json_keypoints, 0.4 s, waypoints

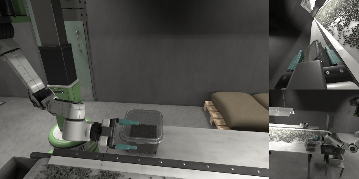R 544 656 1003, -10 99 -10, 73 0 -68, 76. Camera 1013 731 1406, -90 -13 -42, -14 99 -2
{"arm": {"points": [555.7, 537.4, 1015.4, 508.7, 656.0, 1036.1, 578.9, 656.4, 970.6]}}

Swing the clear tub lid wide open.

{"arm": {"points": [534.0, 543.7, 1006.7, 486.0, 662.9, 1020.4, 568.3, 663.0, 971.0]}}
